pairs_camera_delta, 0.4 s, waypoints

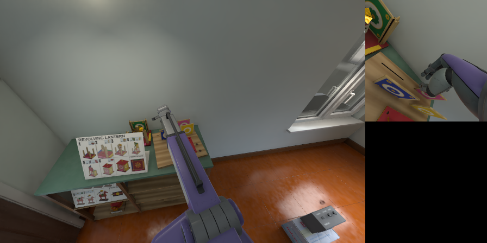R -127 0 1024, 23 69 69, -28 -63 73, 15, tips 15 33 123, 24 62 123, 7 63 122, -9 31 78, -18 32 70. Base. Camera 860, 0 -76 -65

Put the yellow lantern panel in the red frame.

position x=+163 y=+2 z=+21 rotation rx=+3.7 ry=+9.2 rz=-11.4 grip=+1 thumb thumb_x=+0 thumb_y=-1 thumb_z=+0 index index_x=+0 index_y=+0 index_z=+0 ring ring_x=+0 ring_y=+0 ring_z=+0 little little_x=+0 little_y=+0 little_z=+0 | base forward=+0 left=+0 turn_left=+0.0
